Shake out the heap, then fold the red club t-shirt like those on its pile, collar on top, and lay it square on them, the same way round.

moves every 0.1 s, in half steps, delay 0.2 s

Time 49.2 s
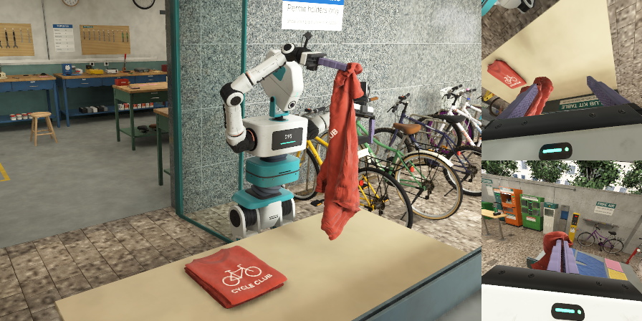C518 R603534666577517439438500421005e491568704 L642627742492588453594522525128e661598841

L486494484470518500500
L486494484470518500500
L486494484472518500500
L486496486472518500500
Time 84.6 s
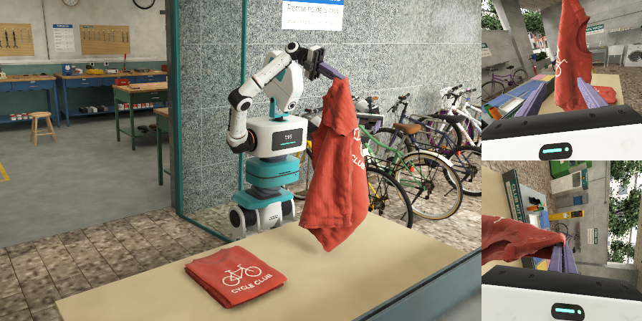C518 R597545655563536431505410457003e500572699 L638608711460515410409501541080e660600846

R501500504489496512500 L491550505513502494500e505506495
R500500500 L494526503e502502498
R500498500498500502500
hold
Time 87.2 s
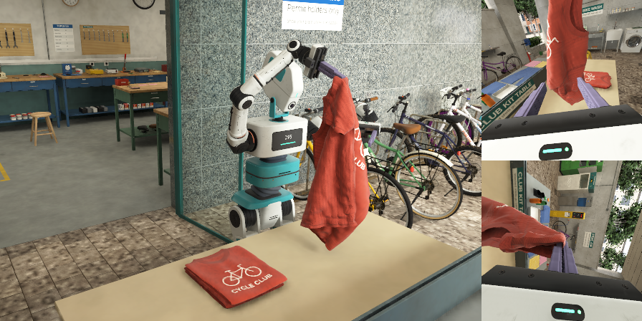C518 R597545656561537430518408467003e502571701 L635621712459528413410500543080e661603846

Le512530496
L500500500e512530496
Le509526495
Le509528495
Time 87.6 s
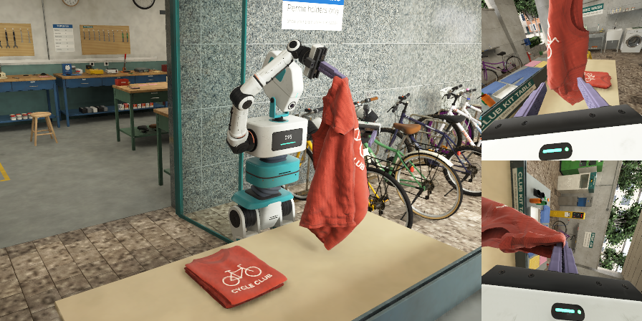C518 R597545656561537430518408467003e502571701 L635621712459528413409500543080e664609846

Le509530495
Le507524495
Le505520495
Le507526493
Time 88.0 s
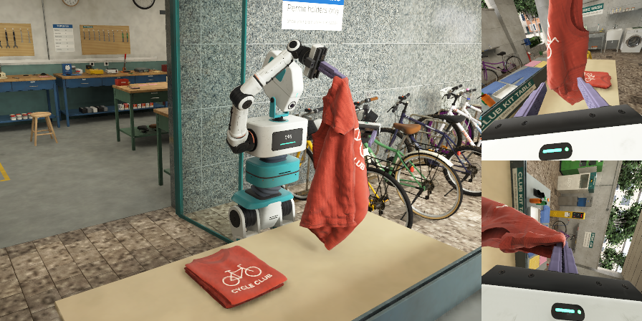C518 R597545656561537430518408467003e501571701 L635622712459528413409500543080e666616845

Le507526493
Le505522495
L498500500e505522493
L487502496502496500500
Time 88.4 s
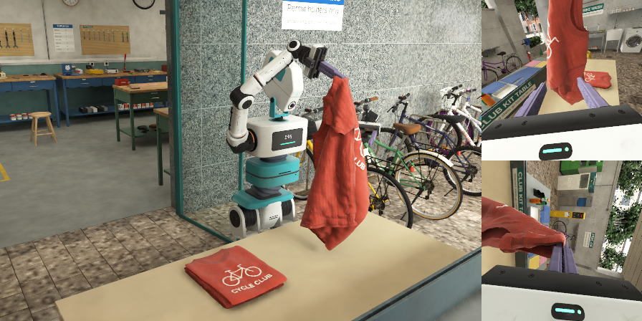C518 R597545656561537430518408467003e501571701 L635622712459528413409500543080e667621844

L471504492502492500500
L454506488502486498500
L443508484504482497500
L439508482504480499500
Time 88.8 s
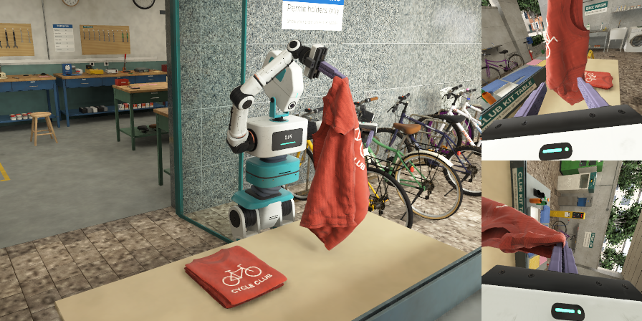C518 R597545656561537430518408467003e501571701 L631622711463529412408500538080e668623843

L439510482504480499500
L441510480504480499500
L442510476504480501500
L442510472502478502500
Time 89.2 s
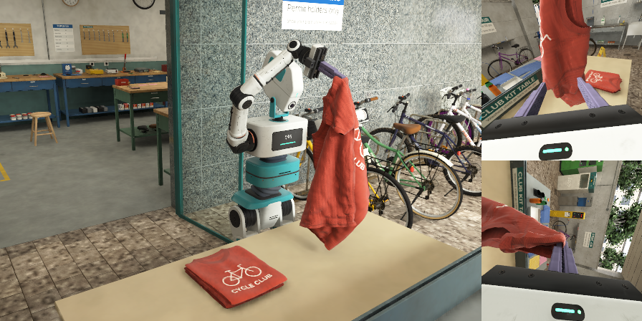C518 R597545656561537430518408467003e501571701 L617625707477532408403501525080e668614836

L443510469502478500500
L445508467502476500500e472446387
L447510465502474502500e455442379
L446510463502474502500e441446377
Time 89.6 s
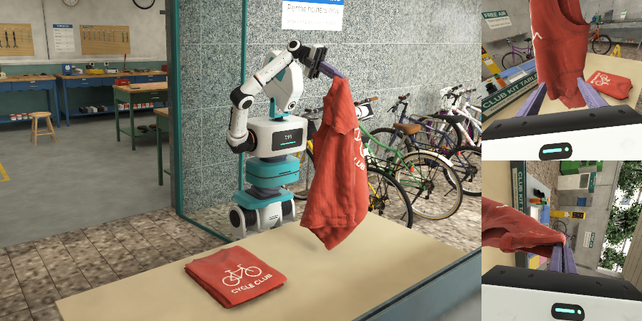C518 R597545656561537430518408467003e501571701 L604627701492535407400501508080e667604816

L446510463502474500500e425450381
L447512465500474500500e412458387
L447514465500472500500e403466396
L446514463502472500500e396476405
